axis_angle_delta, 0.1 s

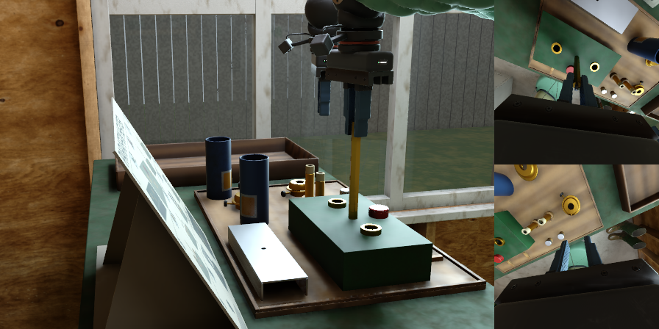R 773 -25 201, 0 0 -100, 18 -98 0, 29. L 699 303 220, -1 0 -100, 61 -79 0, 13. Camera 690 1215 388, 19 -95 -24, -98 -20 -1

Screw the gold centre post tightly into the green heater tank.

left position: 0.0 0.0 0.0; rotation: -0.37 -0.02 -0.93 0.1; gripper: 2.9
